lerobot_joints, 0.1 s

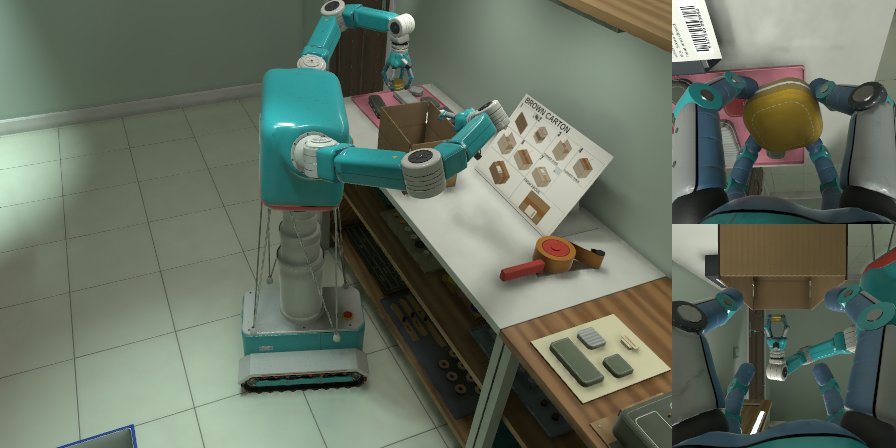R joints 96 68 -73 94 -28 67 72, 451 -122 281, -18 79 -58, -78 24 58, 85, tips 0 -49 123, 49 0 123, 0 49 123, -49 0 123. L joints 92 94 -68 121 112 -95 107, 369 356 202, 1 0 -100, -53 -85 0, 54, tips 0 35 123, 36 0 123, 0 -32 122, -31 0 122. Torso joints 349. Base. Camera -42 -1612 1112, 8 78 -61, 100 -9 2
{"right_j1.pos": 95.9, "right_j2.pos": 68.5, "right_j3.pos": -73.1, "right_j4.pos": 94.3, "right_j5.pos": -27.9, "right_j6.pos": 66.8, "right_j7.pos": 71.6, "right_grip.pos": 68, "right_thumb_x.pos": 0.0, "right_thumb_y.pos": -49.4, "right_thumb_z.pos": 123.3, "right_index_x.pos": 49.2, "right_index_y.pos": 0.0, "right_index_z.pos": 123.3, "right_middle_x.pos": 0.0, "right_middle_y.pos": 49.3, "right_middle_z.pos": 123.2, "right_ring_x.pos": -49.3, "right_ring_y.pos": 0.0, "right_ring_z.pos": 123.0, "left_j1.pos": 92.5, "left_j2.pos": 93.8, "left_j3.pos": -68.2, "left_j4.pos": 120.8, "left_j5.pos": 112.1, "left_j6.pos": -94.7, "left_j7.pos": 107.2, "left_grip.pos": 43, "left_thumb_x.pos": 0.0, "left_thumb_y.pos": 34.8, "left_thumb_z.pos": 122.9, "left_index_x.pos": 35.7, "left_index_y.pos": 0.0, "left_index_z.pos": 122.7, "left_middle_x.pos": 0.0, "left_middle_y.pos": -32.2, "left_middle_z.pos": 122.4, "left_ring_x.pos": -31.5, "left_ring_y.pos": 0.0, "left_ring_z.pos": 122.5, "t1.pos": 349.2, "forward.pos": 0.0, "left.pos": 0.0, "turn_left.pos": 0.0}

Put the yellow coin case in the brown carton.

{"right_j1.pos": 96.0, "right_j2.pos": 68.5, "right_j3.pos": -73.1, "right_j4.pos": 94.2, "right_j5.pos": -27.9, "right_j6.pos": 66.8, "right_j7.pos": 71.6, "right_grip.pos": 68, "right_thumb_x.pos": 0.0, "right_thumb_y.pos": -49.2, "right_thumb_z.pos": 123.2, "right_index_x.pos": 48.8, "right_index_y.pos": 0.0, "right_index_z.pos": 123.2, "right_middle_x.pos": 0.0, "right_middle_y.pos": 49.2, "right_middle_z.pos": 123.1, "right_ring_x.pos": -49.1, "right_ring_y.pos": 0.0, "right_ring_z.pos": 123.0, "left_j1.pos": 96.7, "left_j2.pos": 84.3, "left_j3.pos": -66.2, "left_j4.pos": 120.3, "left_j5.pos": 114.4, "left_j6.pos": -97.1, "left_j7.pos": 117.7, "left_grip.pos": 31, "left_thumb_x.pos": 0.0, "left_thumb_y.pos": 17.2, "left_thumb_z.pos": 117.3, "left_index_x.pos": 11.7, "left_index_y.pos": 3.0, "left_index_z.pos": 114.7, "left_middle_x.pos": 4.0, "left_middle_y.pos": -13.2, "left_middle_z.pos": 115.4, "left_ring_x.pos": -14.5, "left_ring_y.pos": 3.0, "left_ring_z.pos": 116.5, "t1.pos": 349.2, "forward.pos": 0.0, "left.pos": 0.0, "turn_left.pos": 0.0}
